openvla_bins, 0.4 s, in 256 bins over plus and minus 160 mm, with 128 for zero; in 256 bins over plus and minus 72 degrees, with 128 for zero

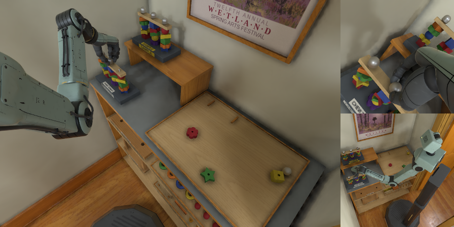R -286 -252 873, 1 63 78, 50 -68 54, 15, tips 18 39 148, 31 74 150, 8 73 150, -13 51 68. Base. Camera 678, 0 -64 -76

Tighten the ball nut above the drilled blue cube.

128 128 128 128 147 150 1 128 123 130 129 131 129 128 131 130 128 128 128 128 128 128
